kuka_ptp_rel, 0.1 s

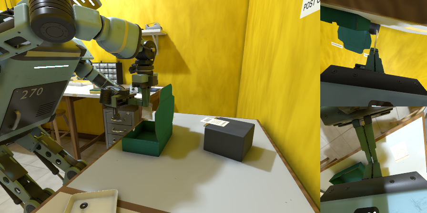R joints 147 -4 -116 70 121 -73 84, 550 60 849, 1 1 -100, 33 94 1, 2. L joints 71 38 -69 132 -33 -61 74, 527 68 850, 94 -34 -1, 34 94 0, 2. Torso joints 282. Base. Camera 763 -614 1028, -22 94 -26, 97 22 0

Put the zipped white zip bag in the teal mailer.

R: GRIP(0.2)
L: PTP_REL {A1 0.03, A2 0.00, A3 -0.02, A4 -0.02, A5 0.01, A6 -0.02, A7 -0.07}
L: GRIP(15.5)
